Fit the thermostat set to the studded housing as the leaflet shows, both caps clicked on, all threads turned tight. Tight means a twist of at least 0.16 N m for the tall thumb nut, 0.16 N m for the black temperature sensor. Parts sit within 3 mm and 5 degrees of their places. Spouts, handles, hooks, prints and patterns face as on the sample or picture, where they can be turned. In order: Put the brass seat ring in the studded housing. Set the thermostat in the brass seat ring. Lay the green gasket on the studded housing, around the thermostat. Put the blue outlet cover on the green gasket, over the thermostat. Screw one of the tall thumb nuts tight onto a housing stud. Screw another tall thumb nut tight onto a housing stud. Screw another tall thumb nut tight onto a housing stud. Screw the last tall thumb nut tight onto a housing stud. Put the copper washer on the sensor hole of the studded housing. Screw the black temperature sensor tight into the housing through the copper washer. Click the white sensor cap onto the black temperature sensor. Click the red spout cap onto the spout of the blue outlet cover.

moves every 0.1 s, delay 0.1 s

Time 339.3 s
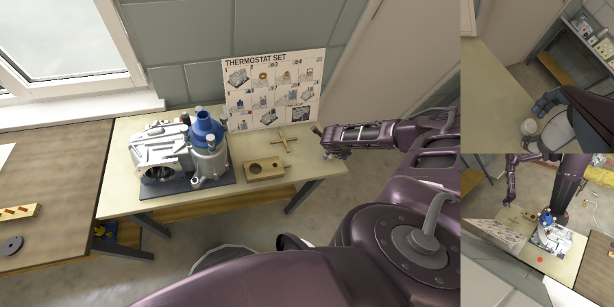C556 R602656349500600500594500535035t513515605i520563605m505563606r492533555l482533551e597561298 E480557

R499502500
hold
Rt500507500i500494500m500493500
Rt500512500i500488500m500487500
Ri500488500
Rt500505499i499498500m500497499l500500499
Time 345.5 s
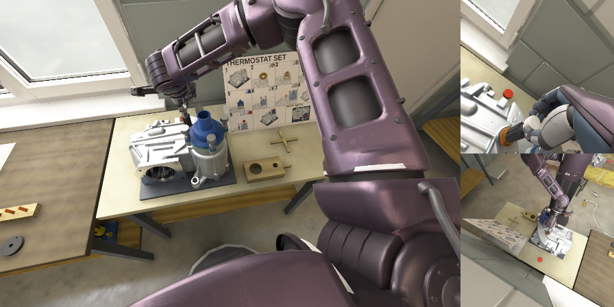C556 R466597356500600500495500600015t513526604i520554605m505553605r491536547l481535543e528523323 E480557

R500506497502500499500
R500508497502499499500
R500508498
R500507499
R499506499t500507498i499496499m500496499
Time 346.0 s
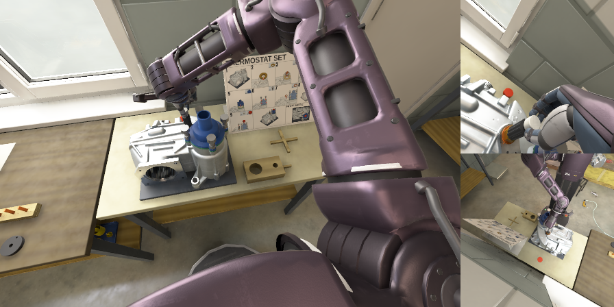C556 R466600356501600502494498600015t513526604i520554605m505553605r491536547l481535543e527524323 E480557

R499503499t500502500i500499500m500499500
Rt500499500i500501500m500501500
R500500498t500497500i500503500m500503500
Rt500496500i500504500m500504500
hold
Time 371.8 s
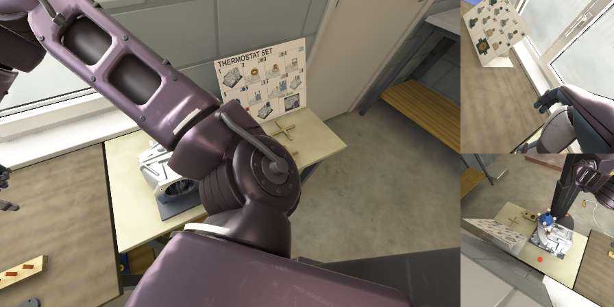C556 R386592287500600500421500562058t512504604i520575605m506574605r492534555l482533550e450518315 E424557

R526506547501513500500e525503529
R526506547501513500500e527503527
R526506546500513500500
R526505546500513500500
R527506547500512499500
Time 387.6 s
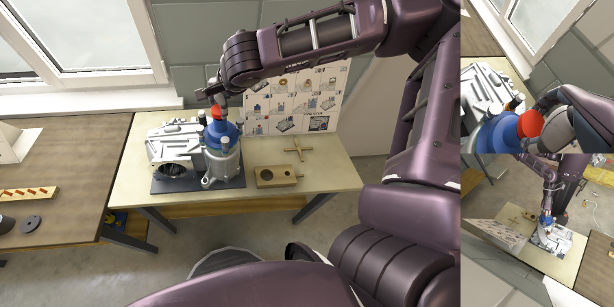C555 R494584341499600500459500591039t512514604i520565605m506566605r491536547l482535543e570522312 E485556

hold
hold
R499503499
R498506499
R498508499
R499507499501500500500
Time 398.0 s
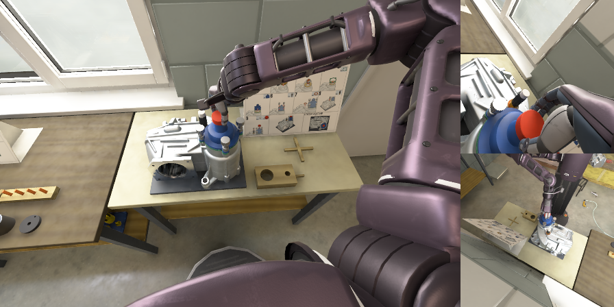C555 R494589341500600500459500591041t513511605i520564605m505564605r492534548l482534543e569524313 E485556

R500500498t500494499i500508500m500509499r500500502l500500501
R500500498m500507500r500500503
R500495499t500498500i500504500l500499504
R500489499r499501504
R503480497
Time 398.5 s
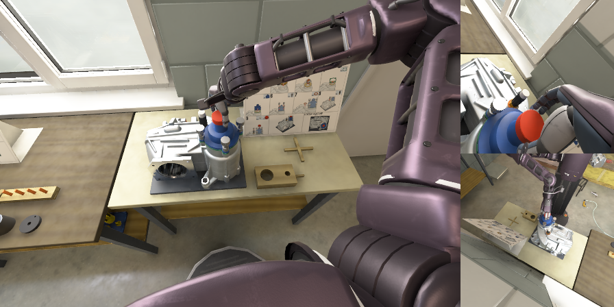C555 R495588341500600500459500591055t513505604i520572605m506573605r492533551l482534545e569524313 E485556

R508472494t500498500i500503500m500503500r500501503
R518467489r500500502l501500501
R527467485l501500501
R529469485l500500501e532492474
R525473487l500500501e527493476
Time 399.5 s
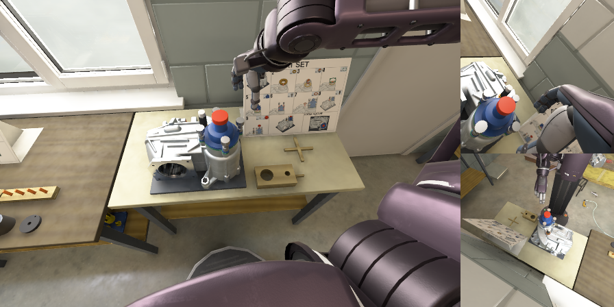C555 R510565334500600500459500591060t513503604i520576605m506576605r492534555l482533550e587518299 E485556

hold
hold
hold
R498500500
hold
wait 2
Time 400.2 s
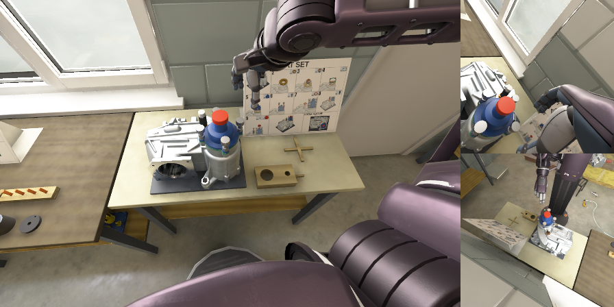C555 R510565334500600500459500591060t513503604i520576605m506576605r492534555l482533550e586518299 E485556

hold
hold
hold
hold
hold
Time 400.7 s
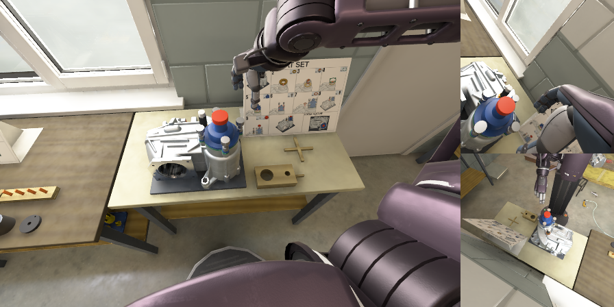C555 R510565334500600500459500591060t513503604i520576605m506576605r492534555l482533550e586518299 E485556

hold
hold
hold
hold
hold
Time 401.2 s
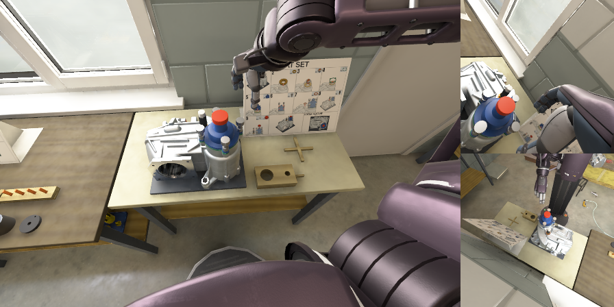C555 R510565334500600500459500591060t513503604i520576605m506576605r492534555l482533550e586518299 E485556

done
